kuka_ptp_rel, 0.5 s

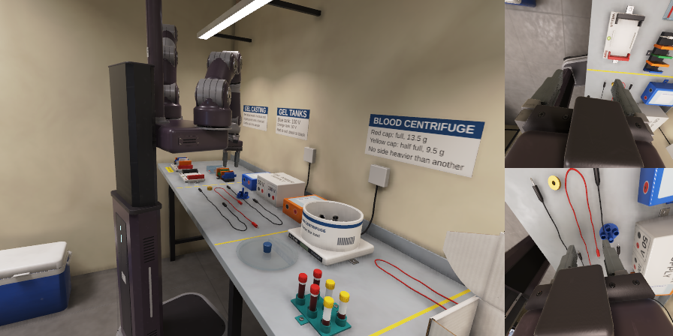R joints -42 46 20 94 5 23 -35, 341 77 162, -7 -2 -100, 95 -29 -6, 50. L joints 62 9 24 124 0 23 9, 193 436 294, 0 -1 -100, 94 -34 0, 94. Torso joints 861. Base. Camera -461 -993 464, 65 73 -23, 76 -65 5

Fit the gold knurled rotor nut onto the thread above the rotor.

R: PTP_REL {A1 -12.63, A2 11.23, A3 -4.21, A4 -14.66, A5 -5.32, A6 4.41, A7 2.53}
L: PTP_REL {A1 -0.10, A2 -0.10, A3 0.01, A4 0.10, A5 -0.06, A6 -0.03, A7 0.15}
